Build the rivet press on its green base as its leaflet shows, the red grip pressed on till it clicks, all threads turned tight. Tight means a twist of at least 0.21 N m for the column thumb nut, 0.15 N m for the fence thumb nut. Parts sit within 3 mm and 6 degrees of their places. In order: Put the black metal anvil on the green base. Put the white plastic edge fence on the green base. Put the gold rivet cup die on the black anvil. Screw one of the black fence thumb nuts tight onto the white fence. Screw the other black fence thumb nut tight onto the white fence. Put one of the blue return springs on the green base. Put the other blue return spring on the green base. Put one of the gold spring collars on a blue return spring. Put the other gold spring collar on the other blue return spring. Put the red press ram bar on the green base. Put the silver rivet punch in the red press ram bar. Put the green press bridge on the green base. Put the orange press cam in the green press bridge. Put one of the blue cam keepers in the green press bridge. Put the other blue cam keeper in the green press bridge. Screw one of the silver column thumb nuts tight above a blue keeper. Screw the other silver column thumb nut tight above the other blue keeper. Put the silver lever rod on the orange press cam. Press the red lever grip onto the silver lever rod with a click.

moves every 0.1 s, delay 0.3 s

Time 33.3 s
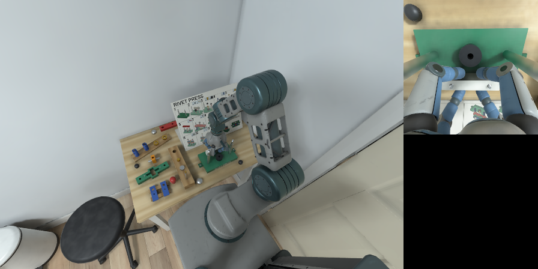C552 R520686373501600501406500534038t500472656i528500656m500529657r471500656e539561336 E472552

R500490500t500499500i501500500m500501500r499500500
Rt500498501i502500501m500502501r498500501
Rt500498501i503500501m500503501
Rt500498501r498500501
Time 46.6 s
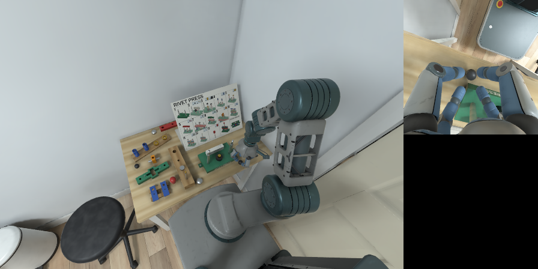C552 R557687356500600500400500497039t500471657i529500657m500529658r471500658e560557323 E472552

R500515500
R500509500
hold
hold
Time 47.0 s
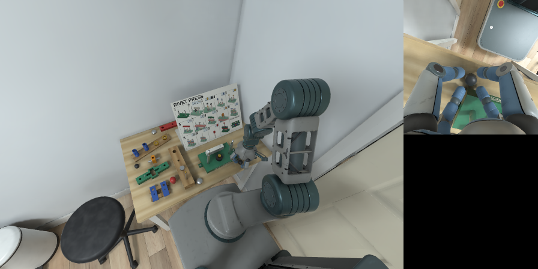C552 R557693356500600500400500497039t500471657i529500657m500529658r471500658e559561329 E472552

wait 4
Rm500501500
hold
hold
R499500500t500505500i495500500m500495500r505500500
Rm500495500
Rt500505500i495500500r505500500
Rt500505500i495500500m500495500r505500500
Rt500505500i495500500m500495500r505500500
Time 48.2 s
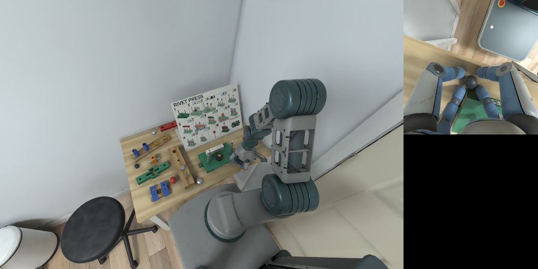C552 R557694356500600500400500497035t500473657i527500657m500527657r473500658e559562329 E472552

Rt500505500i495500500m500495500r505500500
Rt500505500i495500500m500495500r505500500
Rt500502499i498500499m500497499r503500499
Rt500505496i491500495m500491495r509500495
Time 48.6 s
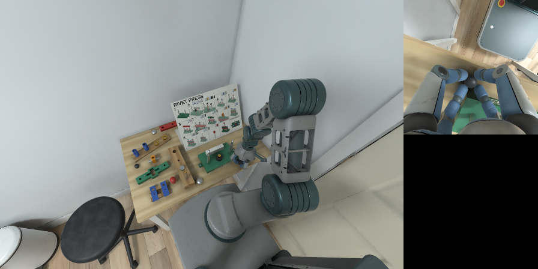C552 R557694356500600500400500497023t500480658i521500658m500521658r479500658e559561329 E472552

Rt500509495i485500492m500485492r515500492
Rt500511495i484500492m500483491r517500491
R500500500m500484492r516500492
Rt500510495
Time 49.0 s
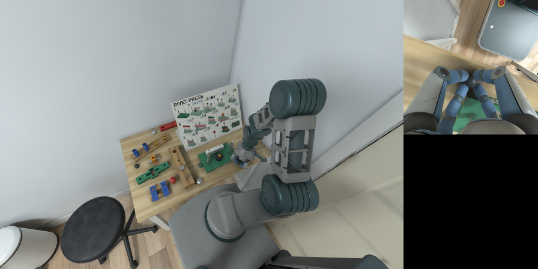C552 R557694356500600500400500497020t500481657i520500657m500520657r480500657e559562329 E472552

hold
hold
R500491500
R500480500
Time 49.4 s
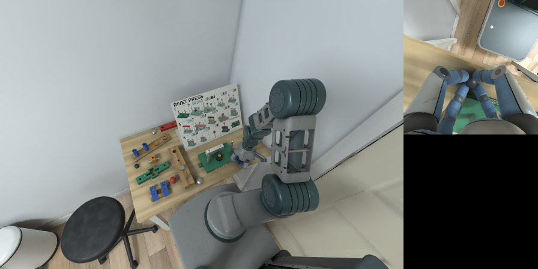C552 R557694356500600500400500497019t500482657i519500657m500520657r481500657e559562329 E472552

R500467500500499500500
R499458500500497500500
R497452502500494500500
R495449503500492500500
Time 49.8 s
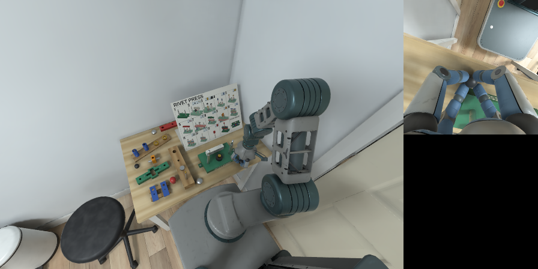C552 R557688356500600500400500497019t500482657i519500657m500520657r481500657e560557323 E472552

R491448506499491500500
R487450509499490500500
R481454514499489500500
R474460518500489500500
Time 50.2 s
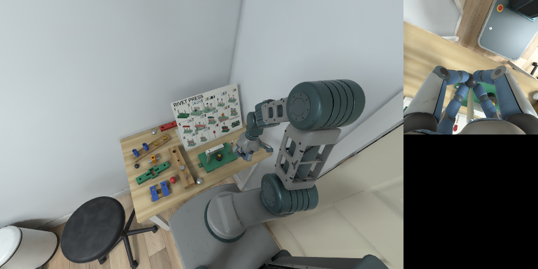C552 R555665357500600501401501487019t500482657i519500657m500520657r481500657e560549306 E472552

R466474524500490500500
R461489528499490500500
R461507528499490500500
R465523525500490500500
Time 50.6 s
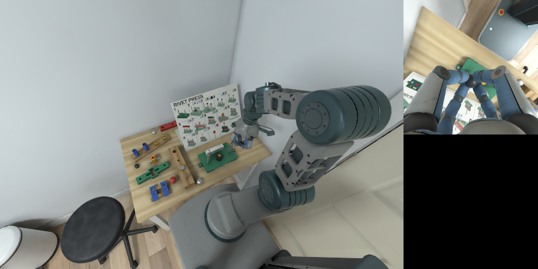C552 R545649365501600501404501473019t500482657i519500657m500520657r481500657e559548303 E472552

R474537518500490500500e483513536
R482545513500490501500e484517536
R490547507501492501500t500509496
R494544504501494501500
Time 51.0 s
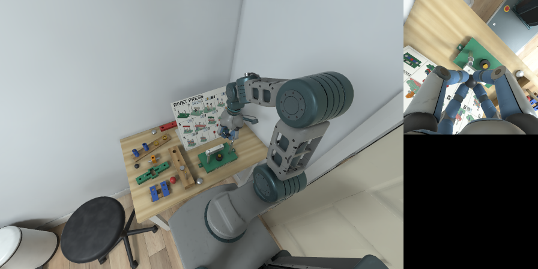C552 R532655374501600500408501461019t500482657i519500657m500520657r481500657e551551319 E472552

R498535501501497500500
R501524500
R501512500
hold
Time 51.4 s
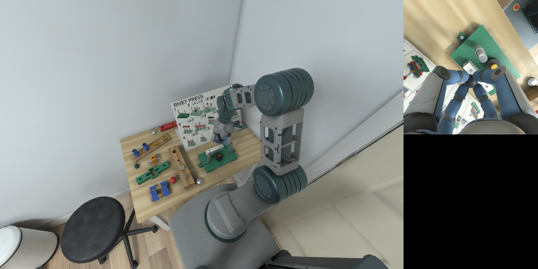C552 R528673377500600500413500451019t500482657i519500657m500520657r481500657e546557331 E472552

hold
hold
hold
R500501500
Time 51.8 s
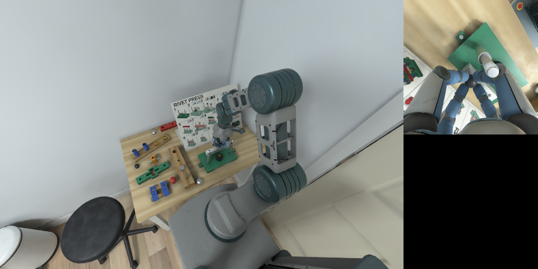C552 R528678377501600501413501451019t500482657i519500657m500520657r481500657e545558333 E472552

R500502500
R500503500
R500503500
R500504500
R499504500
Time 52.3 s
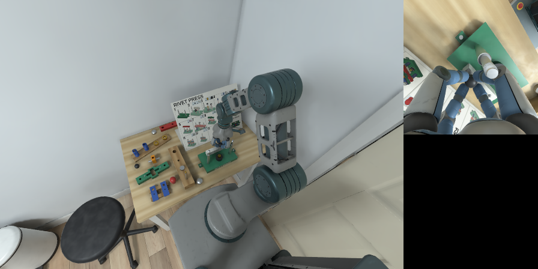C552 R528679377501600500413501451019t500482657i519500657m500520657r481500657e545559333 E472552

R499503500
hold
hold
R500500500500513500500
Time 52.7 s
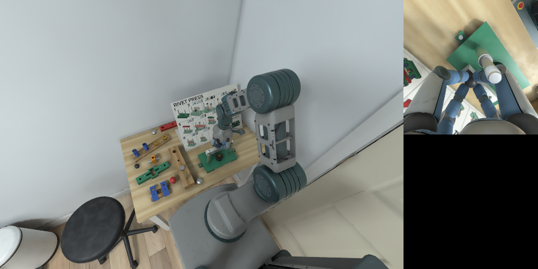C552 R528680377501600501413501451019t500481657i519500657m500520657r481500657e545559334 E472552

R500500500500524500500
R500500500500519500500
R500500500500508500500
hold
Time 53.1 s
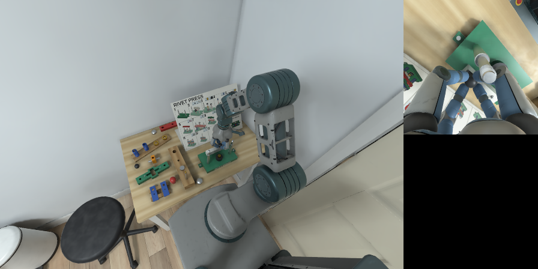C552 R528680377501600501406501466019t500482657i519500657m500520657r481500657e545559334 E472552

hold
Rt500507497i488500494m500488494r512500494
Rt500502499i496500498m500496498r504500498
Rt500499500i501500500m500501500r499500500
Rt500497500i503500500m500503500r497500500
Rt500497500i503500500m500503500r497500500
hold
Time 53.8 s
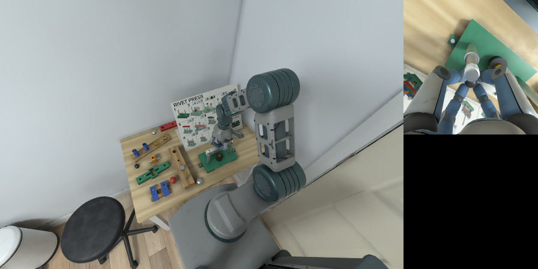C552 R528680377501600500404501473021t500480657i520500657m500521657r480500657e545559334 E472552

Rm500501500
Rt500499500i501500500r499500500
R498499500t500499500r499500500
R492499502t500499500i501500500m500501500
R487499504r499500500
R490500498
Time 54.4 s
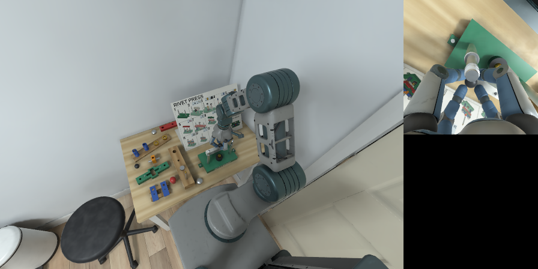C552 R528680377501600500404501473028t500477657i523500657m500523657r477500657e545559334 E472552

R495500490500500501500
R502500486
R508501486t500508498
R512501494t500508497
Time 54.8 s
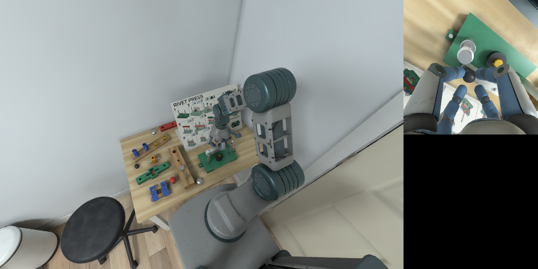C552 R525680377501600501404501474035t500470659i525500657m500524657r476500657e543559334 E472552

R516501500499500500500t500507498
R516501507r506500498
R511501511t500499500r509500497
R502500514t500497501r509500497
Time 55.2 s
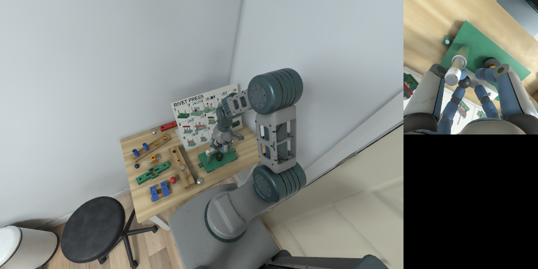C552 R529680374500600501404500473027t500478657i525500657m500524657r469500659e546558332 E472552

R496500516m500496499r507500498
R491501513m500493498r501500500
R487500507m500492498r498500501
R485500499m500493498e494503498
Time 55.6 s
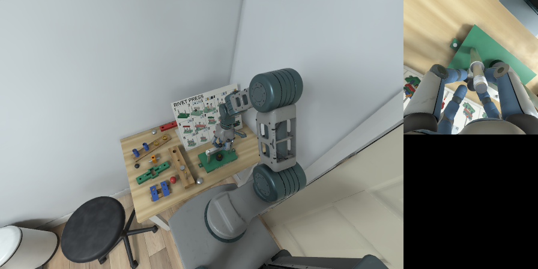C552 R531680379500600500404500473034t500477657i525500657m500530659r478500656e546559336 E472552

R484500493i494500499m500498500
R491499489i491500497m500501500
R497500486i492500497r499500500
R504501484i494500498
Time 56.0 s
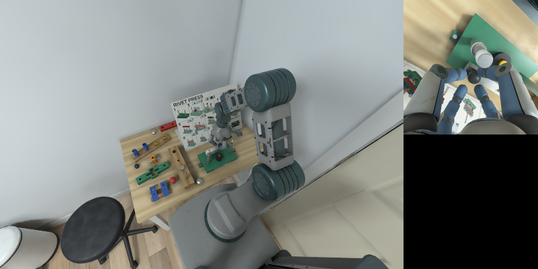C552 R526680379500600500404500473028t500475658i529500659m500522657r477500657e543560336 E472552

R509500485t500507498i499500500
R512500493t500508497i502500501
R515500500t500507497
R516501507r507500498
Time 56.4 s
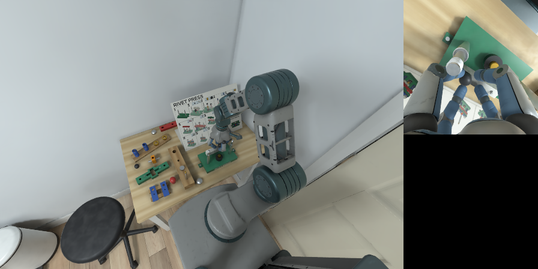C552 R527680374500600501404500473032t500473659i521500656m500524657r473500658e545558332 E472552

R512501511t500499500
R502501514t500497501r509500497
R496500516r507500498
R491501513m500493498r501500500
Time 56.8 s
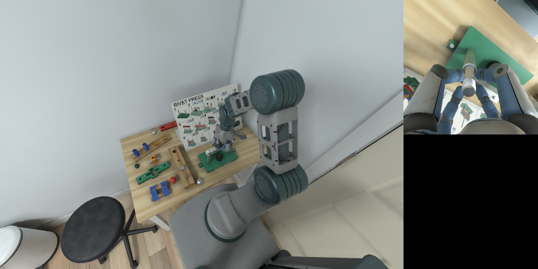C552 R532680376500600500404500473030t500479656i523500657m500528658r473500658e547559334 E472552

R487500506t500499501m500492498r498500501
R484500499m500492498r497500501
R484500494m500497499
R490500489i492500497m500501500
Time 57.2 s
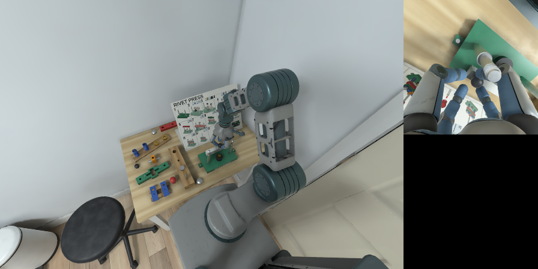C552 R528680380500600499404500473029t500476657i530500659m500524657r477500657e545560337 E472552

R498500485i492500497
R505501483t500505498i494500498
R508500486t500507497i499500500
R512500495t500508497i502500501
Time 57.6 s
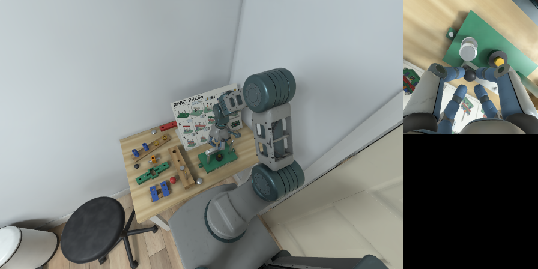C552 R525680377500600501404500473034t500470659i524500657m500523657r476500657e543559334 E472552

R516501500
R515501506t500504499r506500498
R511500511t500499500r508500497
R502500514t500497501r509500497
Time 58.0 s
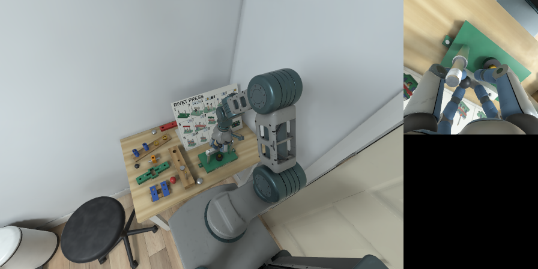C552 R529680374500600501404500473027t500478656i523500657m500524657r470500659e546558333 E472552

R496500516
R491501513m500492498r501500500
R487500506m500491498r498500501
R484500499m500493498
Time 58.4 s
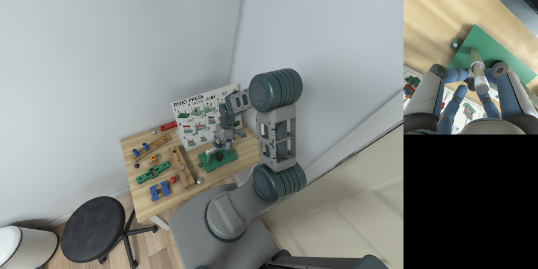C552 R531680379500600500404500473035t500476657i524500657m500530659r478500657e546559336 E472552

R484500493i494500498
R490500489i492500497m500501500e498499491
R498500485i492500497r499500500
R505500483t500504499i494500498
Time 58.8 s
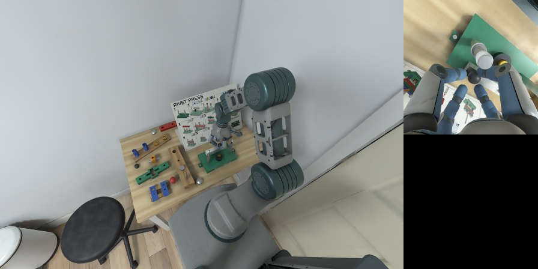C552 R526680379500600500404500473028t500475657i529500659m500522657r477500657e543560337 E472552

R508500486t500507498i499500500
R512500494t500508498i502500501m500501500
R516501500r503500499
R516501506r506500498
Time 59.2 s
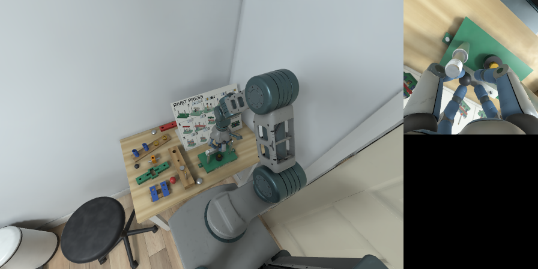C552 R527680374500600501404500473032t500473658i522500656m500523657r473500658e545559333 E472552

R511501511t500499500r509500497
R502500514t500498500r509500497
R495500516
R491501513m500492498r501500500
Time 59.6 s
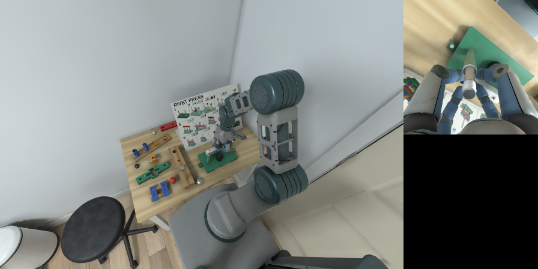C552 R532680377500600500404500473033t500478657i524500657m500530659r475500657e547559334 E472552

R487500506m500491498r498500501
R484499499m500492498
R484500493i494500499m500496499r498500501
R490500489i492500498m500501500
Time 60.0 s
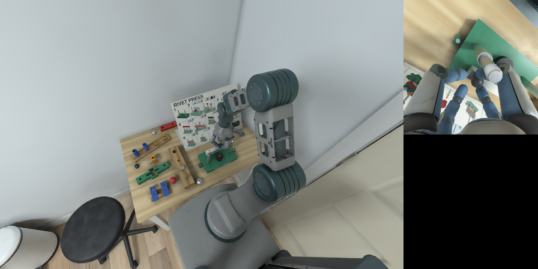C552 R529681380500600499404500473030t500476657i529500659m500525658r478500657e545560337 E472552

R497500485i492500497
R504501483t500504499i494500497
R508501485t500507498i499500499
R512500494t500507498i501500501m500501500
